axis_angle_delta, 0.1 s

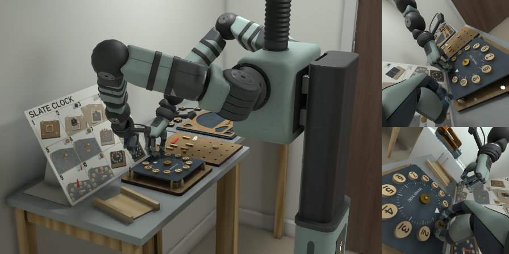R 465 -59 57, 0 0 -100, 23 97 0, 16, tips 12 24 104, 20 53 105, 5 54 105, -9 35 50. L 465 78 95, 0 -1 -100, -35 94 -1, 0, tips 18 -37 67, 15 -40 105, 5 -36 62, -8 -34 55. Base. Camera -424 1337 741, 45 -83 -34, -88 -48 0

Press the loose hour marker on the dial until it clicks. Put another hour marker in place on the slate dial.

right position: 0.0 0.0 -0.5; rotation: -0.03 -0.20 0.98 0.2; gripper: 0.1; thumb: 0.1 0.5 -0.1; index: 0.0 -0.2 -0.1; middle: 0.0 -0.2 -0.1; ring: 0.0 0.0 0.0
left position: 0.0 0.0 0.0; rotation: 0.96 -0.28 0.01 0.1; thumb: 0.0 0.0 0.0; index: 0.0 0.0 0.0; middle: 0.0 0.0 0.0; ring: 0.0 0.0 0.0
base: 0.0 0.0 0.0
